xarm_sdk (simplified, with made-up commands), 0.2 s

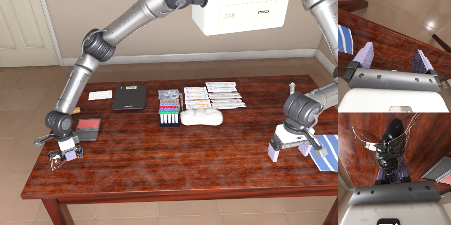R 109 -708 52, 0 0 -100, -96 -27 0, 21. L 448 21 224, 0 0 -100, 0 -100 0, 94. Base. Camera 1005 -452 890, -78 14 -61, 20 98 -4
right.set_servo_cartesian([108.8, -707.8, 52.2, -179.9, 0.1, -74.4])
right.set_gripper_position(194)
left.set_servo_cartesian([448.3, 21.0, 224.2, -180.0, 0.0, 0.0])
left.set_gripper_position(850)
base.move(0.0, 0.0, 0.0)

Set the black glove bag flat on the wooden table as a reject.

right.set_servo_cartesian([108.5, -706.8, 29.2, -180.0, -0.1, -74.4])
right.set_gripper_position(137)
left.set_servo_cartesian([448.3, 21.1, 224.2, -180.0, 0.0, 0.0])
base.move(-0.1, 0.0, 0.0)
